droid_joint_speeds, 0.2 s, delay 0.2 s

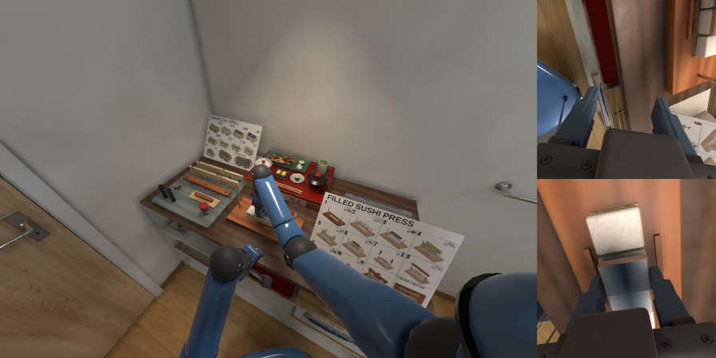R joints -15 44 66 0 -109 -39, 656 -68 906, 0 0 -100, 81 -59 0, 53. L joints -35 2 137 0 -112 71, 403 -4 952, 37 -26 -89, 51 -75 42, 64. Torso joints 634. Base. Head -9 41. Camera 122 -13 1569, 74 -12 -66, -15 -99 0

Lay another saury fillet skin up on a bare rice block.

[0.00, 0.00, 0.00, 0.00, -0.01, 0.00, 0.32, 0.00, 0.00, 0.00, 0.00, 0.00, 0.00, 0.32, 0.000, 0.000, 0.000, 0.00, 0.00, 0.00]
